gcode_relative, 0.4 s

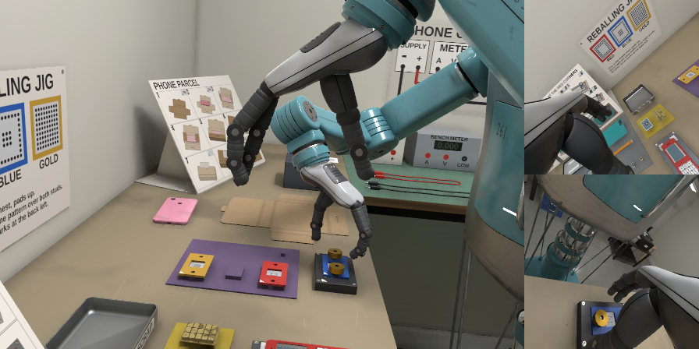R 381 -43 52, 0 0 -100, -74 67 0, 71, tips 15 4 125, 24 91 125, 6 89 125. L 476 282 260, -8 0 -100, -100 0 8, 96, tips 15 12 123, 21 -106 124, 4 -106 125. Base. Camera 511 730 374, 1 -96 -26, -100 -3 7

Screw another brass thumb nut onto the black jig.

T1 G91 G1 X0.0 Y-0.1 Z-3.8 A0.0 B0.0 C0.0 S38.1
T1 M100 (thumb) 0.0 12.4 0.1
T1 M100 (index) 0.0 -16.1 0.2
T1 M100 (middle) 0.0 -15.1 0.0
